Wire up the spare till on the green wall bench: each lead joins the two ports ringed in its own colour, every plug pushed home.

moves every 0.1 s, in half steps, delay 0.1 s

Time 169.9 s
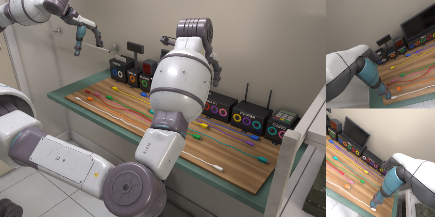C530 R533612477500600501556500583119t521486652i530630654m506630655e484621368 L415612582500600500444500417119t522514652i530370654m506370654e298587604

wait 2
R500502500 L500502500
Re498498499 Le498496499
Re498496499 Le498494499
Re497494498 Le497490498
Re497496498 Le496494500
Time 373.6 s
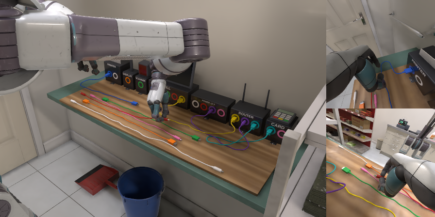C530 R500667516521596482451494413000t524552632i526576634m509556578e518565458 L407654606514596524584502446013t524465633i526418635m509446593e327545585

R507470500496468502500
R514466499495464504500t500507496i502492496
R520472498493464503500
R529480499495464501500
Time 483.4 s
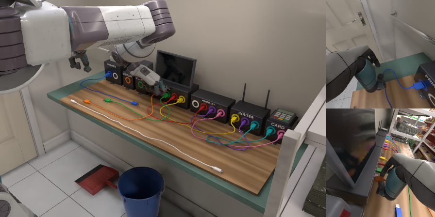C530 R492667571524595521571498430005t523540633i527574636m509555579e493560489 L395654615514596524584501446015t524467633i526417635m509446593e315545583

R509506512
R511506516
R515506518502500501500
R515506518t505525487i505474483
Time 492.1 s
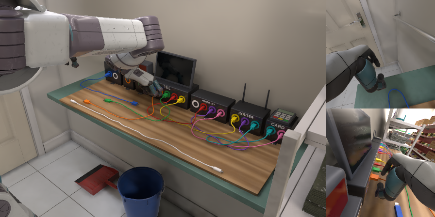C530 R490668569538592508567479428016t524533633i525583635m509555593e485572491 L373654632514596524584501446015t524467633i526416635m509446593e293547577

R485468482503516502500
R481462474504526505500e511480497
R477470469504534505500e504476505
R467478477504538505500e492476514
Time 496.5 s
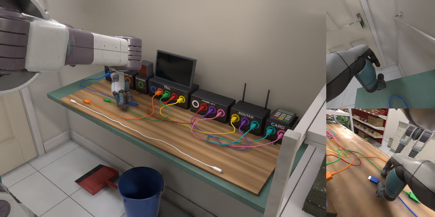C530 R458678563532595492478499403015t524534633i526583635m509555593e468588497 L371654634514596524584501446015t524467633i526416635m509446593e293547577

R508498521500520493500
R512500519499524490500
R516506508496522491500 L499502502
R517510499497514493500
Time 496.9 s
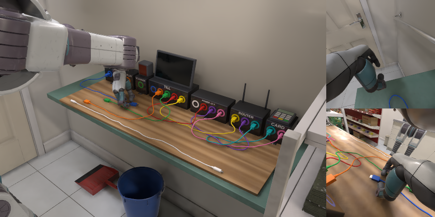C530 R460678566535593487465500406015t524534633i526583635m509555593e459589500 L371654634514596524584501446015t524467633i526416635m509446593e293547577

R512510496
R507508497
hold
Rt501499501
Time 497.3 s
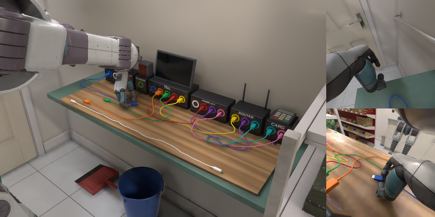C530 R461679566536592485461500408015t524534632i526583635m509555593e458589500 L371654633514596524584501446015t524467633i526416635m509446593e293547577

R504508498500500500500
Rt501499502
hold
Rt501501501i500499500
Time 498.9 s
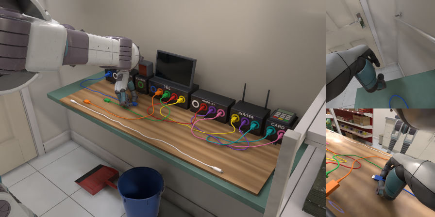C530 R462679566535592484457501410004t525539632i527573634m509554590e459589500 L371654634514596524584501446015t524467633i526416635m509446593e293547577

Rt502520491i504481489m500500496
Rt502521491m500500496
Ri502480488m500500496
Rm500500496
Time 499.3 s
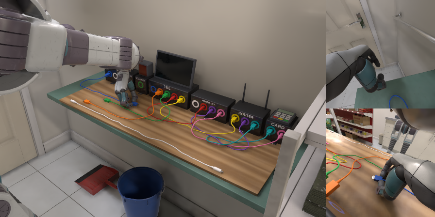C530 R462679566536592484457501410003t524540632i527573635m509554586e459589500 L371654634514596524584501446015t524467633i526416635m509446593e293547577

R498504499
R498494499498492499500i504480488m500500496
R498484499500482500500
R501476498500472500500t503519491i504481489m500500497
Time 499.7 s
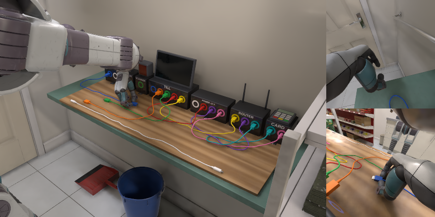C530 R462678566537592486463500407003t524540632i527573636m509554581e461589500 L371654634514596524584501446015t524467633i526416635m509446593e293547577

R504474498500466500500t503515494i503484491m500501497
R502476497497464501500
R504478498497464501500m500502498
R506480501499464502500t503517492i499482489m500501500e531488488
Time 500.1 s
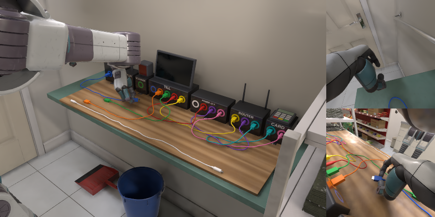C530 R463672566539592495486500401003t524540633i533572636m509555578e468584498 L371654634514596524584501446015t524467633i526416635m509446593e293547577

R512482503500462500500t503519490i498481487e533496485
R513484501500462500500t504519491i499481488e530494485
R515484502500464500500t503515494i500485491m500500499e531484488
R518486504500464500500t503513495i501486492e532486487
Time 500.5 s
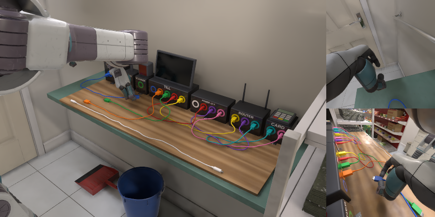C530 R465668567539592506513501401004t524540633i527573636m509556578e475582495 L371654634514596524584501446015t524467633i526416635m509446593e293546577

R520492503498464499500t503516493i503484491e532490487
R521494504498462499500t503512495i503488493e533482488
R524492507500462500500t502510496i502489494e530460493
R525496506500464500500t502513494i502487492e528450496
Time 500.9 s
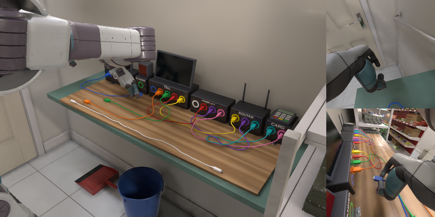C530 R470667568536592515539500408004t525540633i527572636m509556577e481577493 L371654634514596524584501446015t524467633i526416635m509446593e292547577

R523496505500464500500t502515493i502486491m500500501e529454494
R524500503499464502500t503517492i504484490
R525498506499462502500t503519491i504482489
R525498506500462500500t503521489i503480487
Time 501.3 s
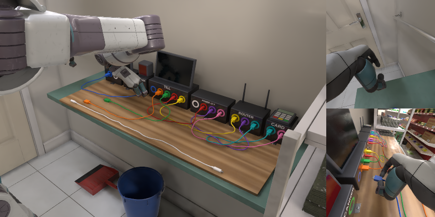C530 R474666570531592524561500421003t525540633i534572636m509556578e488569491 L371654634514596524584501446015t524467633i526416635m509446593e292547577

R523500505500466500500i497480487
R513500501500478500500t503517492i501483489
Rt503513494i502486492m500500499
Rt502509496i499490494
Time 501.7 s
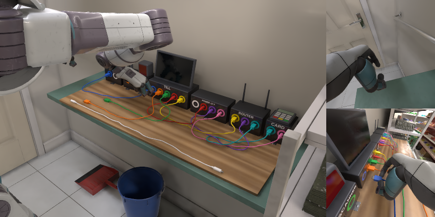C530 R477666570527592529574500433003t525540633i533572636m509556578e492566488 L371654634514596524584501446015t524467633i526416635m509446593e293547577

R499500502
hold
Ri502491495m500500501
hold
hold
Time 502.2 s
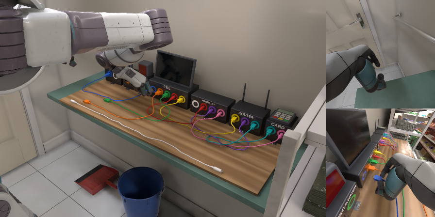C530 R477666570527592529574500432005t526539633i527572635m509556578e492566488 L371654634514596524584501446015t524467633i526416635m509446593e293547577

hold
hold
hold
R509504512493494503500
R516506524490492505500
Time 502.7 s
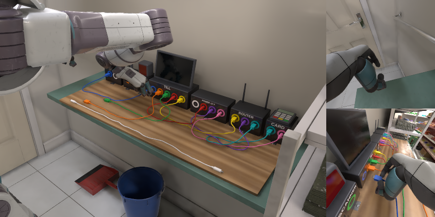C530 R477666571527592529574500433005t526539633i527572635m509556578e492566489 L371654634514596524584501446015t524467633i526416635m509446593e293547577

R521506527491494504500
R515504521t502512495i502489494
R511500513t501509496i501491495
R506498509
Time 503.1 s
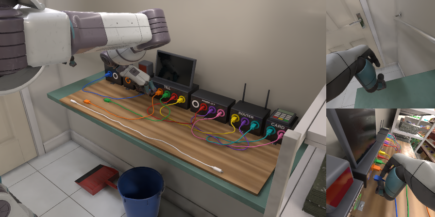C530 R481668575523594524576498435004t526540633i527572635m509556578e489566490 L371654634514596524584501446015t524467633i526416635m509446593e293547577

hold
hold
hold
hold
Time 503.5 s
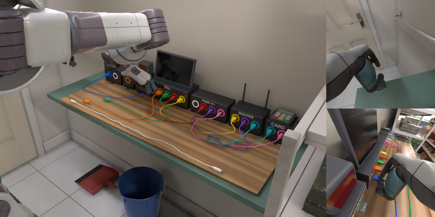C530 R481667576524594525576498435005t526539633i527572635m509556578e489566490 L371654634514596524584501446015t524467633i526416635m509446593e293547577

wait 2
R503500499499498502500
R504500500499496502500
R505500503
R504500505
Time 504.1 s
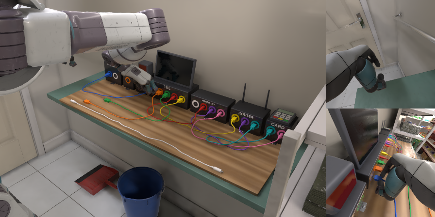C530 R482667576523594525577498437005t526539633i527572635m509556578e490566490 L371654634514596524584501446015t524467633i526416635m509446593e293547577

R505500508
R506500509t502511496i502490495
Rt502513495i503488493
Rt502515494i503486492
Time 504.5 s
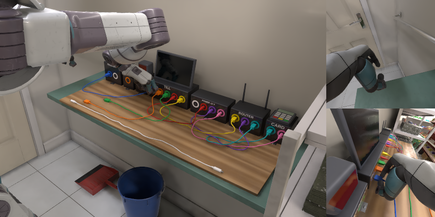C530 R482667577523594525577498436005t526539633i527573635m509556578e489566490 L371654633514596524584501446015t524467633i526416635m509446593e293547577

Rt502517493i503484491
Rt502519491i503482489
Rt503521490i504480488
R504504505502498501500
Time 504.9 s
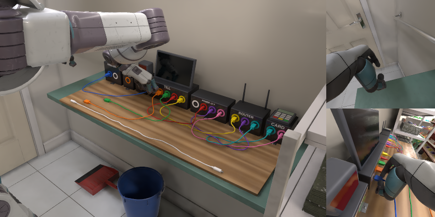C530 R483667577523594525577498436004t525540633i527572635m509556578e489566490 L371654633514596524584501446015t524467633i526416635m509446593e293547577

hold
Rt503523488i505478486
R505504508499502502500t503525487i505477485
R506504509499506502500
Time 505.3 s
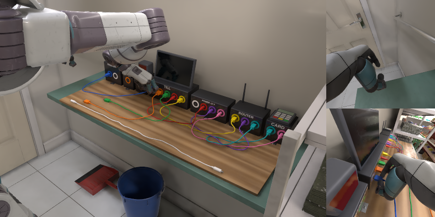C530 R483667577523594525577498436004t525540633i527573635m509556578e489566490 L371654633514596524584501446015t524467633i526416635m509446593e293547577

R509504512
R513504517
R516504519
R517506522
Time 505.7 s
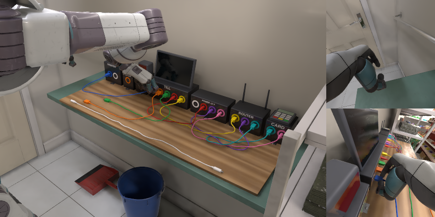C530 R483666578524594524575498434004t524540633i527573635m509556578e488567491 L371654633514596524584501446015t524467633i526416635m509446593e293547577

R513508517
hold
R504508505t504525487i505476485
R500508500
